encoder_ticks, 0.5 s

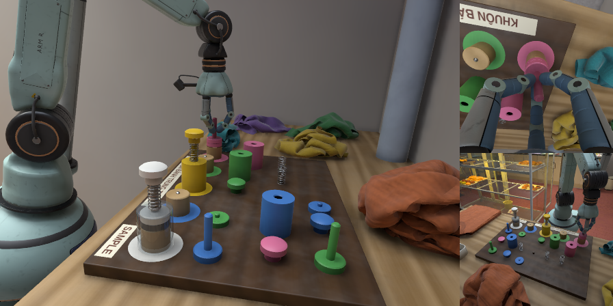R joints -19 -6 113 -3 60 -40, 349 120 104, 4 4 -100, 50 87 5, 6, tips 0 -9 144, 11 7 145, -9 6 145. Torso joints 146. Base. Camera 368 -687 297, 3 95 -31, 100 -2 4
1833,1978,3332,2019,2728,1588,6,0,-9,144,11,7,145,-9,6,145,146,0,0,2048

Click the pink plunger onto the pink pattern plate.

1833,1980,3331,2017,2732,1590,36,0,-25,146,23,14,146,-23,13,146,146,0,0,2048
